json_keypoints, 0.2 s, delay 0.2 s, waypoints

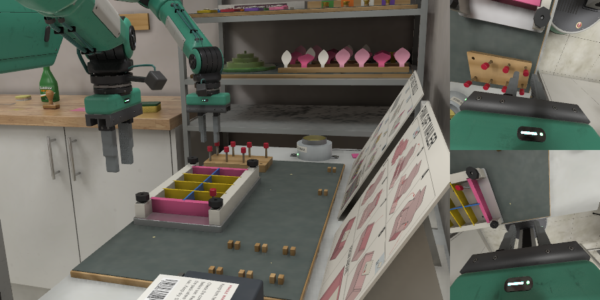R 360 -59 999, 0 0 -100, 0 -100 0, 40. L 343 451 920, 1 -1 -100, -100 0 -1, 26. Base. Camera 800 -799 1231, -31 92 -25, 95 31 -4
{"right": {"points": [360.5, -59.8, 1119.5, 360.5, -29.3, 999.6, 360.5, -89.2, 999.3]}, "left": {"points": [342.1, 452.0, 1040.2, 319.8, 450.8, 920.0, 365.9, 450.9, 920.3]}, "base": [0.0, 0.0, 0.000]}

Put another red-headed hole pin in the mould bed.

{"right": {"points": [359.4, -60.7, 1118.7, 359.6, -30.2, 998.9, 359.4, -90.1, 998.6]}, "left": {"points": [340.2, 451.1, 1022.2, 317.9, 449.9, 902.0, 364.0, 450.6, 902.3]}, "base": [0.0, -0.6, 0.000]}
